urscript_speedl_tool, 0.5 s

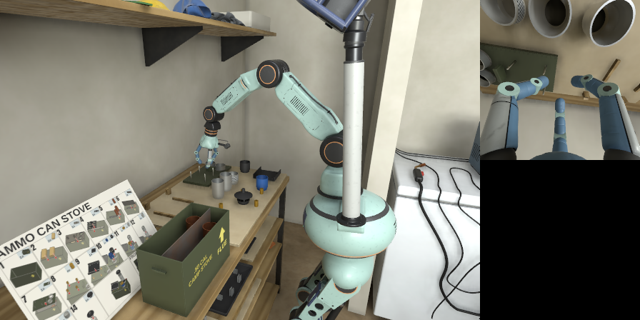R -165 507 1376, -19 98 9, -68 -6 -73, 42, tips 0 -29 146, 25 14 147, -25 15 147. Base. Camera 659, 0 34 94, 100 0 0

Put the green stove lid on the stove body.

speedl(in_tool([-0.151, -0.171, 0.057, -0.02, -0.04, -0.46]), a=5)
rq_move(180)
set_thumb([0.000, 0.000, 0.000])
set_index([0.000, 0.000, 0.000])
set_middle([0.000, 0.000, 0.000])
set_base([0.000, 0.000, 0.000])
